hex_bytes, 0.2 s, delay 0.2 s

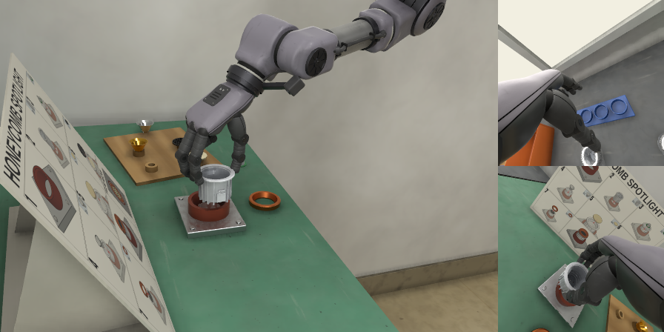R -35 337 676, 0 100 0, -82 0 -58, 56, tips 16 10 124, 24 81 125, 5 81 125, -12 43 55, -28 40 51. L 162 182 -131, 0 100 0, 84 0 55, 96, tips 15 12 123, 26 -105 124, 5 -106 125, -16 -106 122, -40 -102 103. Base. Camera 437, 3 43 90, 100 -6 0

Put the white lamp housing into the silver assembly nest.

7CE8048297ED7F387390B800800800800800800800800800800800800800800800800800800800800800000800800800800800800800800800800800800800800800800800800
